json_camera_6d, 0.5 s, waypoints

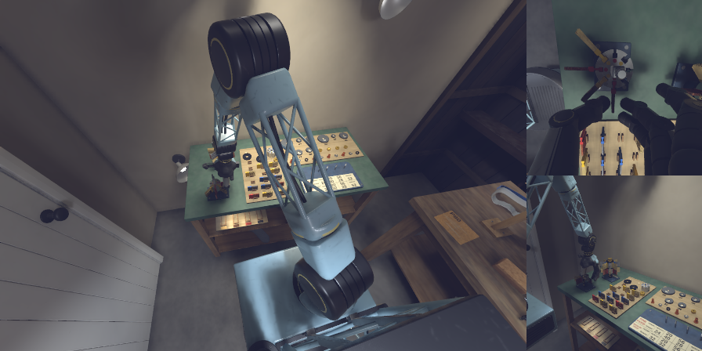R -196 29 999, -13 58 81, -15 -82 56, 16, tips 0 -19 176, 30 79 178, 0 21 178, -30 19 178. Camera 904, 0 -62 -79
{"arm": {"position": [-0.196, 0.029, 0.999], "rotation": [-0.980, 0.050, -0.192, -0.151, -0.815, 0.559], "gripper": 0.016, "thumb": [0.000, -0.019, 0.176], "index": [0.030, 0.079, 0.178], "middle": [0.000, 0.021, 0.178], "ring": [-0.030, 0.019, 0.178]}}

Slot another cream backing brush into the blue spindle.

{"arm": {"position": [-0.148, -0.019, 1.002], "rotation": [-0.980, 0.050, -0.192, -0.151, -0.816, 0.558], "gripper": 0.016, "thumb": [0.000, -0.019, 0.176], "index": [0.030, 0.079, 0.178], "middle": [0.000, 0.021, 0.177], "ring": [-0.030, 0.019, 0.178]}}
